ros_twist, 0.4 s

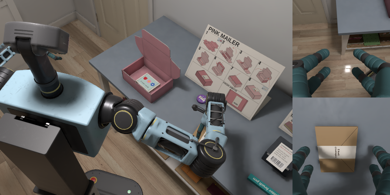R 333 -489 857, 0 0 -100, 96 -28 0, 106, tips 19 -61 131, 19 61 131, -19 61 131, -19 -61 131. L 503 333 967, 49 -34 -81, -58 -82 0, 39, tips 19 28 131, 19 -28 131, -19 -28 131, -19 28 131. Base. Camera -365 -468 1981, 56 22 -80, 31 -95 -4

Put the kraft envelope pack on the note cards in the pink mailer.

right_twist: {linear: {x: -0.021, y: 0.001, z: -0.061}, angular: {x: 0.00, y: 0.00, z: -0.02}}
right_gripper: {position: 0.105}
right_thumb: {thumb_x: 0.000, thumb_y: 0.000, thumb_z: 0.000}
right_index: {index_x: 0.000, index_y: 0.000, index_z: 0.000}
right_middle: {middle_x: 0.000, middle_y: 0.000, middle_z: 0.000}
right_ring: {ring_x: 0.000, ring_y: 0.000, ring_z: 0.000}
left_twist: {linear: {x: 0.000, y: 0.001, z: -0.001}, angular: {x: 0.00, y: 0.00, z: 0.00}}
left_gripper: {position: 0.040}
left_thumb: {thumb_x: 0.000, thumb_y: 0.000, thumb_z: 0.000}
left_index: {index_x: 0.000, index_y: 0.000, index_z: 0.000}
left_middle: {middle_x: 0.000, middle_y: 0.000, middle_z: 0.000}
left_ring: {ring_x: 0.000, ring_y: 0.000, ring_z: 0.000}
cmd_vel: {linear: {x: 0.000, y: 0.000}, angular: {z: 0.000}}
